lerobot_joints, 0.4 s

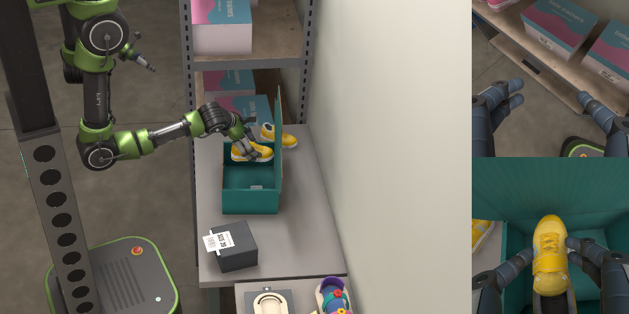R joints 2 -15 113 31 -54 91, 510 -222 138, 53 -25 -81, -42 -91 0, 39, tips 0 -28 145, 12 26 146, -12 30 147. L joints 66 -8 96 53 -100 28, 370 490 87, 62 16 -77, 26 -97 0, 70, tips 0 44 146, 12 -43 147, -12 -43 147. Torso joints 763. Base. Camera -181 -1601 1438, 31 69 -65, 91 -41 0
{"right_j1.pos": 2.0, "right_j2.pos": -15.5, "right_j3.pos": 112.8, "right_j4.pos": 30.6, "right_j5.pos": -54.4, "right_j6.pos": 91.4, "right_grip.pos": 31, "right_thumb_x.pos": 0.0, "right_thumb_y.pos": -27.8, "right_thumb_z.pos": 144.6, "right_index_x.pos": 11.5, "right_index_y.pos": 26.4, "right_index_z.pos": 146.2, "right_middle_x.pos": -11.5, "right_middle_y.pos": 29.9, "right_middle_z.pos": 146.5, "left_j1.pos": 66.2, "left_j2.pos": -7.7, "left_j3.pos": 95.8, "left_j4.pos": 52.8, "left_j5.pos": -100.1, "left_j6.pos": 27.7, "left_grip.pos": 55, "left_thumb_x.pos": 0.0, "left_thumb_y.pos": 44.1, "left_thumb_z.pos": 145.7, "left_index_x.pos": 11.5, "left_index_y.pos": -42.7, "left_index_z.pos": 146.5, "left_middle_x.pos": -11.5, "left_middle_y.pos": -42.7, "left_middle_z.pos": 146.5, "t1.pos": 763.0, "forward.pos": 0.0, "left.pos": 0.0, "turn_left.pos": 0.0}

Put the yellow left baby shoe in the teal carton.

{"right_j1.pos": 2.4, "right_j2.pos": -15.1, "right_j3.pos": 102.2, "right_j4.pos": 36.1, "right_j5.pos": -46.3, "right_j6.pos": 82.5, "right_grip.pos": 19, "right_thumb_x.pos": 0.0, "right_thumb_y.pos": -16.6, "right_thumb_z.pos": 142.0, "right_index_x.pos": 11.5, "right_index_y.pos": 18.3, "right_index_z.pos": 144.3, "right_middle_x.pos": -11.5, "right_middle_y.pos": 17.6, "right_middle_z.pos": 143.7, "left_j1.pos": 66.2, "left_j2.pos": -7.7, "left_j3.pos": 95.8, "left_j4.pos": 52.8, "left_j5.pos": -100.1, "left_j6.pos": 27.7, "left_grip.pos": 56, "left_thumb_x.pos": 0.0, "left_thumb_y.pos": 44.4, "left_thumb_z.pos": 145.7, "left_index_x.pos": 11.5, "left_index_y.pos": -43.4, "left_index_z.pos": 146.5, "left_middle_x.pos": -11.5, "left_middle_y.pos": -43.4, "left_middle_z.pos": 146.5, "t1.pos": 763.0, "forward.pos": 0.1, "left.pos": 0.1, "turn_left.pos": 0.0}
